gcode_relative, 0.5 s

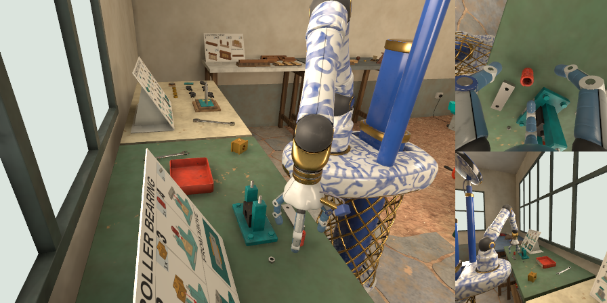R 339 353 41, -1 1 -100, 100 -1 -1, 94, tips 0 -61 147, 45 26 147, -45 26 147. Base. Camera 624 802 508, -21 -86 -46, -97 22 2

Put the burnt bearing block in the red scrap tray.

G91 G1 X27.8 Y-24.9 Z80.9 A0.0 B0.0 C0.0 S88.7
M100 (thumb) 0.0 6.7 0.0
